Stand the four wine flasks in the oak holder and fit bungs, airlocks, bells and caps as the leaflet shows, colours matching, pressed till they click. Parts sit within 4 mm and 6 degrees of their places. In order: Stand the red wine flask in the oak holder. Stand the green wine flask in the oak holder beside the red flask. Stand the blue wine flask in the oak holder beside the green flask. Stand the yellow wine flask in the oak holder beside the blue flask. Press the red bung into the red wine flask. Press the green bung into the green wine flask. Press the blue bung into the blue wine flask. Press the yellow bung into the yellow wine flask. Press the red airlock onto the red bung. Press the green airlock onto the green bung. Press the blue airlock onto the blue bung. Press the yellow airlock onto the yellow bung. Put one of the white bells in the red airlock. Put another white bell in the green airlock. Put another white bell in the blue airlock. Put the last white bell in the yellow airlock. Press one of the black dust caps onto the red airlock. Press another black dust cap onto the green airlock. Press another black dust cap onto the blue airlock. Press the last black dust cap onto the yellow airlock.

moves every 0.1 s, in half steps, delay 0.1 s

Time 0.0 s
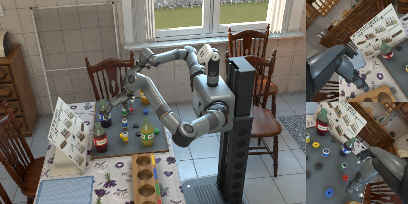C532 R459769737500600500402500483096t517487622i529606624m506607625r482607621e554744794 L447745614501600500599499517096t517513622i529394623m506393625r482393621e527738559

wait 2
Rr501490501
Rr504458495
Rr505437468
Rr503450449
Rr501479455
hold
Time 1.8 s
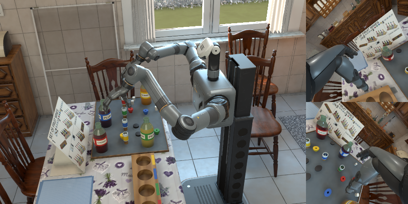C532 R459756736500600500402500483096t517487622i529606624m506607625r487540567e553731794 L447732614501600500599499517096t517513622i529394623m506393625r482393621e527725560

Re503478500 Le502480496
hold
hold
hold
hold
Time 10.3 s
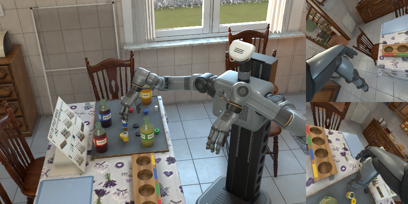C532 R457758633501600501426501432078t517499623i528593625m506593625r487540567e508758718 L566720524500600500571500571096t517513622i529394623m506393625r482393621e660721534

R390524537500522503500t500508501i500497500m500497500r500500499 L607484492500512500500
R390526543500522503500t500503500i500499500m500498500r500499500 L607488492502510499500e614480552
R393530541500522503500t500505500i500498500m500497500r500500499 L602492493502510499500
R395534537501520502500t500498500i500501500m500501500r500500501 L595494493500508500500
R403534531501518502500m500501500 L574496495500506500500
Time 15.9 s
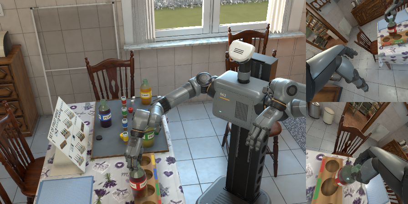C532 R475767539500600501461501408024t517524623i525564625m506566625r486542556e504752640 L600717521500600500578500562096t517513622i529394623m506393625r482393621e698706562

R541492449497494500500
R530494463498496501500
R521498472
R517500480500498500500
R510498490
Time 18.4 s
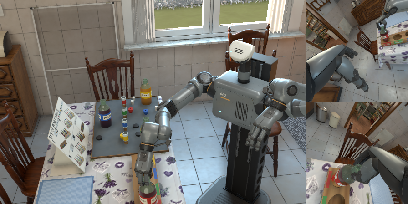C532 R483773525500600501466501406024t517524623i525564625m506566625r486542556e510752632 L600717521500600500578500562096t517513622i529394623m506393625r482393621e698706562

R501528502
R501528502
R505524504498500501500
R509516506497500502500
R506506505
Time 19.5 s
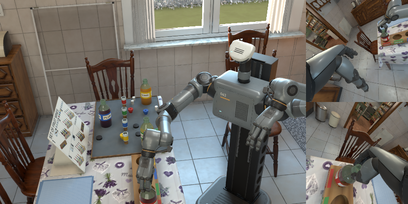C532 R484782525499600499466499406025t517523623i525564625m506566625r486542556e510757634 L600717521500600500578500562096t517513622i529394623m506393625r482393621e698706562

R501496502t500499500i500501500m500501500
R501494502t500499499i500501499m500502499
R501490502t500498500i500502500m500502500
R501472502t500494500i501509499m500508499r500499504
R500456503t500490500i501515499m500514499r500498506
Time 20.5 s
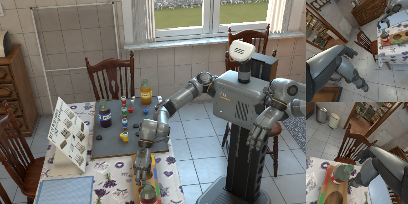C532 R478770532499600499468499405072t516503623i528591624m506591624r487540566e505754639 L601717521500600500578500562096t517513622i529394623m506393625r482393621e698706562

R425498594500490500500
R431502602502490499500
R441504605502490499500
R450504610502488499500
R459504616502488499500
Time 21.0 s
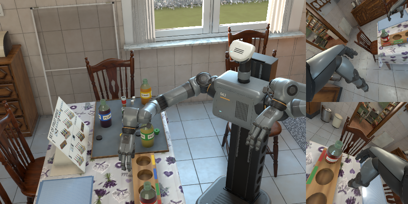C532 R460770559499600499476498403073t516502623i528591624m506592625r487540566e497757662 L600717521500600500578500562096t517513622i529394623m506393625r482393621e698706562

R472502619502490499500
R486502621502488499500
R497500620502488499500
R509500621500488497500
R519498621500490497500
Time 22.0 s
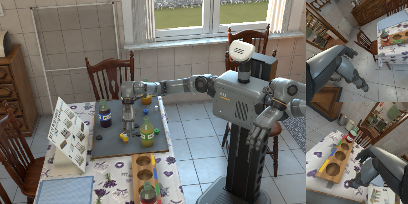C532 R464770620499600498496498400073t516502623i528591624m506592625r487540566e505762712 L600717521500600500578500562096t517513622i529394623m506393625r482393621e698706562

R547498612503492498500
R547502610503494498500
R545506599503494498500
R541510584502496496500
R530516560502496496500
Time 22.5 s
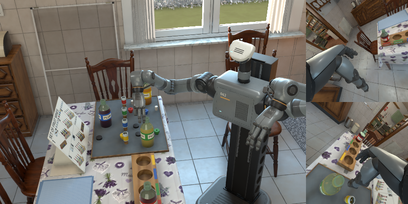C532 R478770651498600499505499400073t516502623i528591624m506591625r487540566e526773730 L600717521500600500578500562096t517513622i529394623m506393625r482393621e698706562

R516520538
R506516518
R502508506
hold
hold
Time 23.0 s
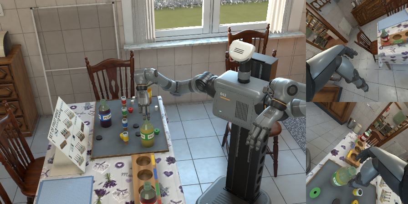C532 R481773658500600500506500400073t516502623i528591624m506591625r487540566e530776731 L600717521500600500578500562096t517513622i529394623m506393625r482393621e698706562

hold
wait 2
R499502498
hold
R499502498
hold
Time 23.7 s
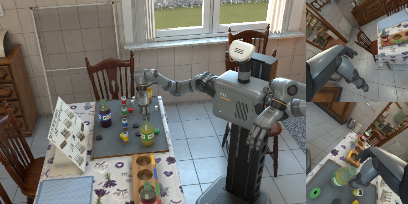C532 R481774658500600500506500400073t516502623i528591624m506591625r487540566e530776731 L600717521500600500578500562096t517513622i529394623m506393625r482393621e698706562

hold
R500516500t500504500i500496500m500497500
R500534497t500509500i499490500m500492500
R500540497t500513500i499487500m500488500
R500536500t500512500i499487500m500488500
R500528500t500511500i499488500m500488500
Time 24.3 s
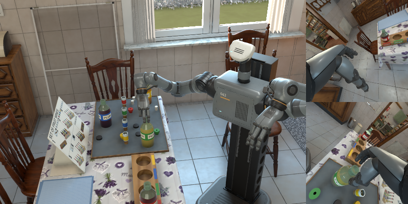C532 R481780657500600500506500400052t516512623i527580624m506582625r487540566e533779732 L600717521500600500578500562096t517513622i529394623m506393625r482393621e698706562

R500516500t500509500i499489500m500488500
R500506500t500509500i499489500m500488500
R500502500t500509500i499489500m500488500
Ri500502500m500489500
Rt502511497i500495498m500496497r500500499
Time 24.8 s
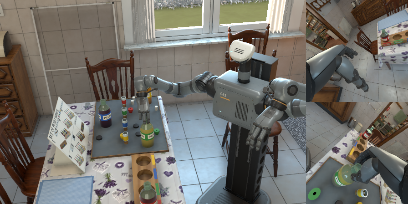C532 R481783657500600500506500400027t516523624i525567625m506566626r487540566e534779732 L600717521500600500578500562096t517513622i529394623m506393625r482393621e698706562

Rt503525492i499488496m500491494r500500497
Rt504535486i499482494m500485491
Rt503529490i499484495m500486494r500500497
Rt504531488i499482494m500484493r500500497
Rt505531488
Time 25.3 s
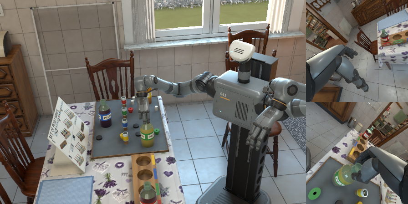C532 R481784657500600500506500400025t516526623i525567624m506566624r487540563e534779732 L600717521500600500578500562096t517513622i529394623m506393625r482393621e698706562

Rr500500497
R499498498
R498482494r500501497
R496462485500502500500
R491442464501504502500
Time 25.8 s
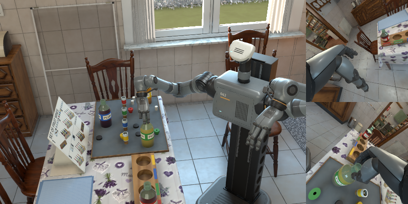C532 R480782656501600500506500400024t517526623i525567624m506566624r487541558e532778731 L600717521500600500578500562096t517513622i529394623m506393625r482393621e698706562

R489426443500506503500r500501499
R491426424498508501500
R491436412498510501500
R494452402498510501500
R499466396498512501500
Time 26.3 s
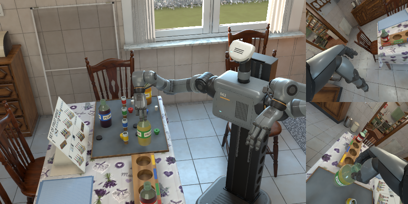C532 R477766638500600501499501400024t517526623i525567624m506566624r487542557e514765723 L600717521500600500578500562096t517513622i529394623m506393625r482393621e698706562

R504478392498512501500
R507488390498512501500
R510494390497512502500
R511498389496514501500
R510500387496514501500
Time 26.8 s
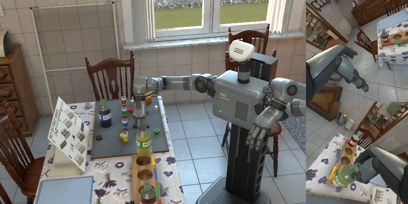C532 R478764609500600502487502401024t517526623i525567624m506566624r487542557e501753708 L600717521500600500578500562096t517513622i529394623m506393625r482393621e698706562

R509502388497512502500
R510502387498512501500
R511502389498512501500
R511500392497510502500
R509500396497508502500
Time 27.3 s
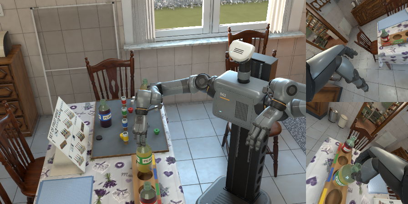C532 R479766579501600502475502403024t517526623i525567624m506566624r487542557e495754681 L600717521500600500578500562096t517513622i529394623m506393625r482393621e698706562

R509500408497508502500
R508500424497506502500
R508498441498504501500
R506498455498502501500
R505500466
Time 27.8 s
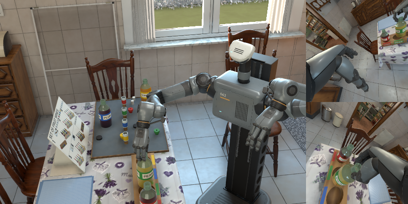C532 R480768559500600501470501405024t517526623i525567624m506566624r487542557e496754665 L600717521500600500578500562096t517513622i529394623m506393625r482393621e698706562

R505502476498500501500
R503502488498502501500
hold
R501494502
R502494503
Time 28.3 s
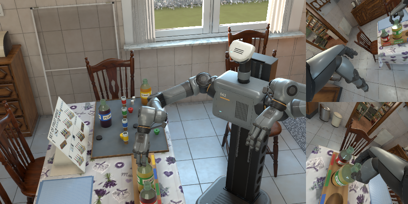C532 R480770554500600501468500405024t517526623i525567624m506566624r487542557e497754660 L600717521500600500578500562096t517513622i529394623m506393625r482393621e698706562

hold
hold
hold
hold
hold
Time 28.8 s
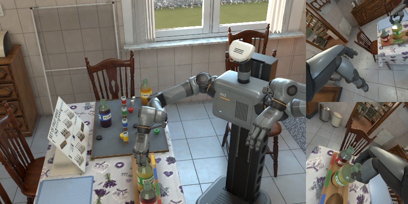C532 R480770554500600500468500405024t517526623i525567624m506566624r487542557e497755660 L600717521500600500578500562096t517513622i529394623m506393625r482393621e698706562

R504490502
hold
hold
Rt503531488r500501499
hold
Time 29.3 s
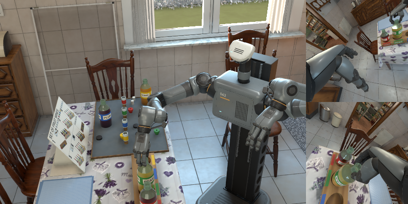C532 R480770554500600500468500405024t517526623i525567624m506566624r486542557e497755660 L600717521500600500578500562096t517513622i529394623m506393625r482393621e698706562

R501494502
R503498500
R502504499
R502504499
R502504499
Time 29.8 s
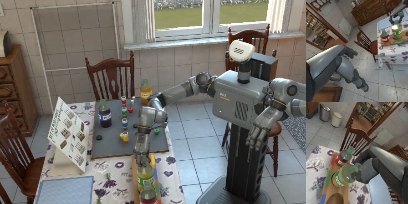C532 R480771553500600500469500405024t516526623i525567624m506566624r486543556e497755660 L600717521500600500578500562096t517513622i529394623m506393625r482393621e698706562

R503504500
R503510500
R503518500
R503526500
R503528500
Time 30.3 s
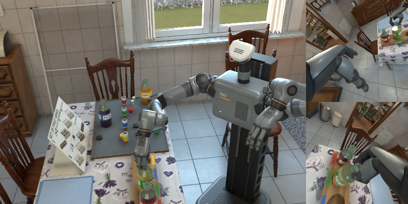C532 R481776553500600500468500405024t516526623i525567624m506566624r486543556e498758661 L600717521500600500578500562096t517513622i529394623m506393625r482393621e698706562

R501526502
R501522504
R501512504497500500500
R502504503
hold
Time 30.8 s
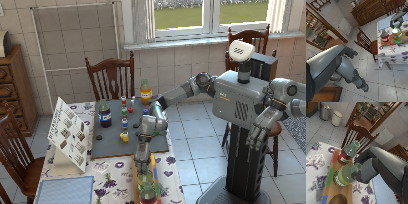C532 R480782554500600499468499405024t516526623i525567624m506566624r486543556e498761663 L600717521500600500578500562096t517513622i529394623m506393625r482393621e698706562

hold
hold
R501502502t502516496i499491498m500492497
R502496503t501500500i500500501m500499500
R501496502t500499500i500501500m500501500
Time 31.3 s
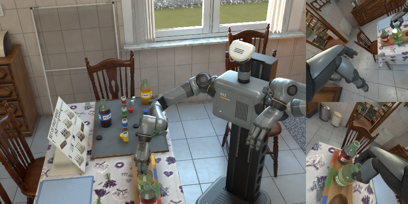C532 R480782554500600499468499405025t516525623i525568625m506567624r486543556e498761663 L600717521500600500578500562096t517513622i529394623m506393625r482393621e698706562

Rt500499500i500501500m500501500
R500496500t500499499i500502499m500502499
R501490502t500498500i500502500m500502500
R501470502t500493500i501508500m500508500r500498504
R500452503t500488500i501513500m500515499r500499505
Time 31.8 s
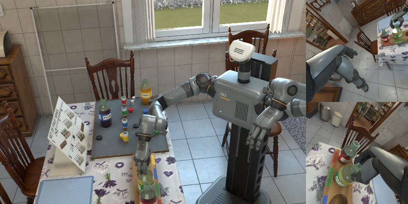C532 R481781554500600499468499405032t516522623i526571625m506571625r486543556e498759662 L600717521500600500578500562096t517513622i529394623m506393625r482393621e698706562

R494452512500502500500t501485500i502516500m500518499r500499505
R485458526500504500500t501485500i501514500m500515500r500499505
R467468555500508500500r500499505
R450478580500514500500m500503500r500499504
R439488599500518500500
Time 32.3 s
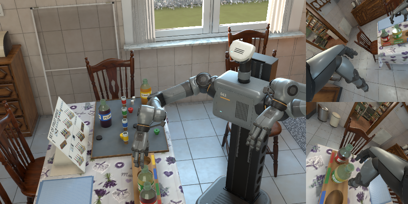C532 R476769562500600499464499407072t517503623i528591625m506592625r487541565e495756670 L600717521500600500578500562096t517513622i529394623m506393625r482393621e698706562

R435496604500518500500
R434500602502520499500r500500501
R435502599502522499500
R430504600502524499500
R429506601500524500500e512480576
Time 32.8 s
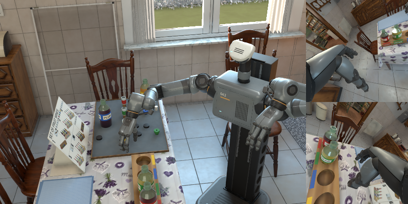C532 R458769590500600499447499415073t517502623i528591625m506592624r487540567e496754693 L600717521500600500578500562096t517513622i529394623m506393625r482393621e698706562

R429506601500526500500
R429504599502526499500
R429504599503526500500
R429502599503526500500
R431500602502528499500
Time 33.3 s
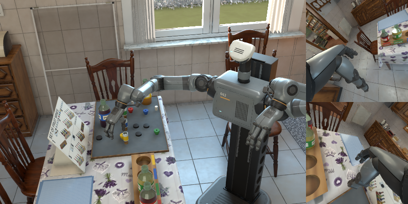C532 R439770617500600499428499430073t517502623i528591625m506592624r487540567e501749710 L600717521500600500578500562096t517513622i529394623m506393625r482393621e698706562

R437498605500528500500
R446496608501528502500
R454494612503526500500
R461496614503526500500
R468498617502526499500
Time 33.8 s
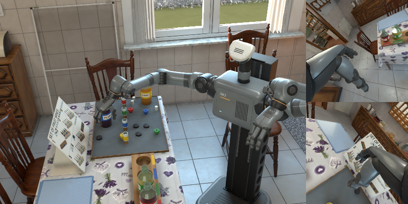C532 R424769646500600499413499451073t517502623i528591625m506592624r487540567e508746722 L600717521500600500578500562096t517513622i529394623m506393625r482393621e698706562

R472500619502526499500
R476502621502526499500
R476506621501524502500
R477508620503522500500
R477510620502522499500
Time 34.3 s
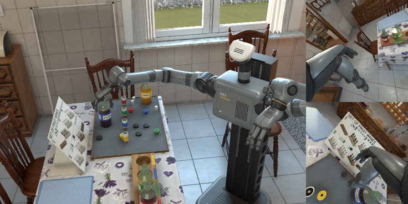C532 R417769679499600499404499472073t517502623i528591625m506592624r487540567e515751730 L600717521500600500578500562096t517513622i529394623m506393625r482393621e698706562

R477510620502520499500
R482512609502516499500
R484512595502514499500
R487514570502510499500e509496508
R490512547501506502500
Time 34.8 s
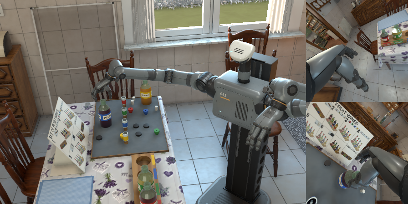C532 R412772708500600499401500488073t517502623i528591625m506592624r487540567e519753733 L600717521500600500578500562096t517513622i529394623m506393625r482393621e698706562

R495506524501504502500
hold
R499502498
hold
hold
